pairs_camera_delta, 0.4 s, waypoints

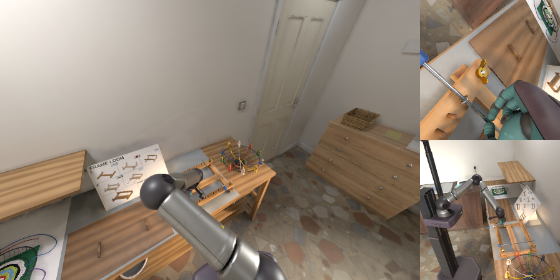R -151 372 877, 4 57 82, -82 49 -30, 0, tips 17 36 106, 19 53 107, 6 45 65, -10 42 58, -22 41 52. Base. Camera 889, 0 -80 -60

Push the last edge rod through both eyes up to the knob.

position x=-8 y=-9 z=+9 grip=+1 thumb thumb_x=+0 thumb_y=+2 thumb_z=-1 index index_x=+1 index_y=-3 index_z=-2 middle middle_x=+0 middle_y=+0 middle_z=+0 ring ring_x=+0 ring_y=-1 ring_z=+1 little little_x=+0 little_y=+0 little_z=+0
